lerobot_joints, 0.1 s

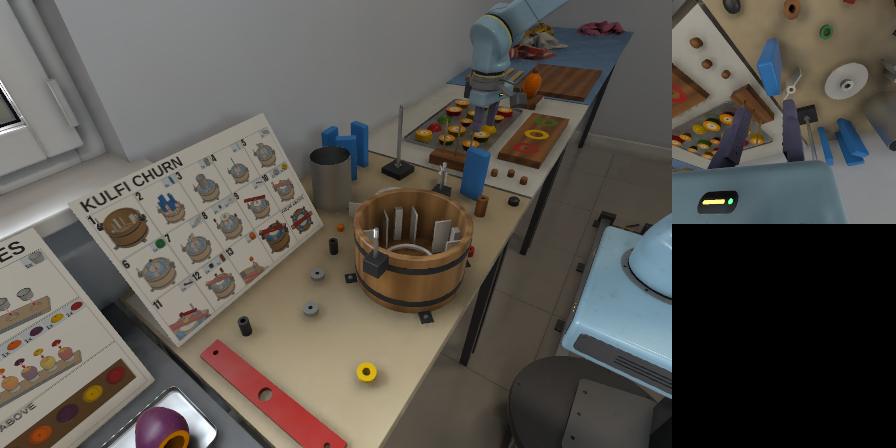R joints 9 19 -1 111 -15 59 -11, 493 -72 205, -1 1 -100, 26 97 0, 39. Torso joints 473. Base. Camera 240 742 564, 52 -59 -62, -78 -62 -6
{"j1.pos": 8.5, "j2.pos": 18.8, "j3.pos": -1.4, "j4.pos": 111.2, "j5.pos": -15.0, "j6.pos": 59.0, "j7.pos": -11.3, "grip.pos": 54, "t1.pos": 472.6, "forward.pos": 0.0, "left.pos": 0.0, "turn_left.pos": 0.0}

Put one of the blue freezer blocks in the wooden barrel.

{"j1.pos": 8.6, "j2.pos": 20.7, "j3.pos": -2.0, "j4.pos": 112.4, "j5.pos": -13.6, "j6.pos": 54.8, "j7.pos": -8.8, "grip.pos": 54, "t1.pos": 472.6, "forward.pos": 0.0, "left.pos": -0.1, "turn_left.pos": 0.0}
